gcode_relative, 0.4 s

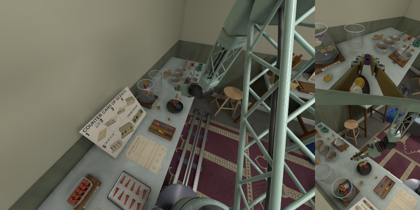R 791 399 170, 58 58 -57, 71 -71 0, 22. Base. Camera 50 244 781, 59 28 -76, 43 -90 0

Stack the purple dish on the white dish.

G91 G1 X-26.5 Y-7.7 Z38.2 A0.0 B0.0 C-16.3 S12.1
